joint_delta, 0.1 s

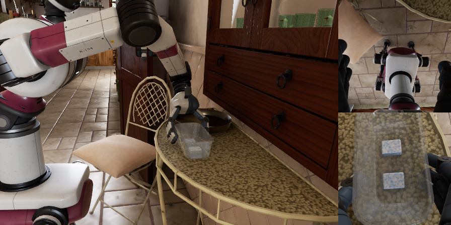R joints 140 8 51 90 96 94 65, 650 -175 805, 8 -65 -75, -99 -13 0, 85, tips 0 -54 145, 23 49 147, 0 49 147, -23 49 147. L joints 151 31 93 109 123 99 -8, 504 87 1035, 0 0 -100, 0 -100 0, 126, tips 0 76 145, 23 -74 147, 0 -74 147, -23 -74 147. Torso joints 61. Camera 529 -931 1121, 7 95 -30, 100 -7 2

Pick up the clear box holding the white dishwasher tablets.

R500500500501499499500497t500502500i500498500m500498500r500498500
